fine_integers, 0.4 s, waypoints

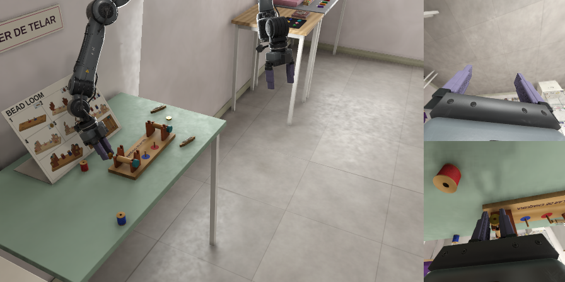R 300 -674 59, 40 25 -88, -53 85 0, 23. L 555 -42 301, 28 -2 -96, -2 100 -3, 94. Base. Camera 1506 -1034 952, -67 48 -57, 57 82 1
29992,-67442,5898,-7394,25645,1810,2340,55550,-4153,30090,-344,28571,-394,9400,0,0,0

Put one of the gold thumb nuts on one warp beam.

30406,-67237,5989,-7396,25646,1805,0,55557,-4134,30111,-346,28572,-397,9400,0,0,0
